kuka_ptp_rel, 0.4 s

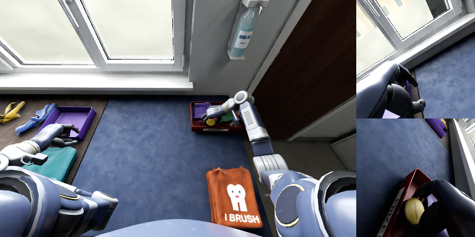R joints 35 40 -42 63 62 -85 -86, 534 -195 51, 10 -1 -100, 7 100 -1, 50, tips 15 14 124, 23 79 126, 6 78 125, -11 42 56, -22 42 51. L joints 67 15 3 109 56 -99 -46, 362 442 197, 34 -15 -93, -94 0 -34, 17, tips 15 -24 124, 15 -70 125, 6 -43 74, -10 -41 66, -22 -40 59. Torso joints 598. Base. Head 0 54. Camera 106 0 689, 58 0 -81, 0 -100 0

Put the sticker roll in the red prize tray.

R: PTP_REL {A1 -0.39, A2 -0.65, A3 0.03, A4 -2.26, A5 -0.22, A6 1.69, A7 -2.02}
R: GRIP(34.9)
L: GRIP(16.9)
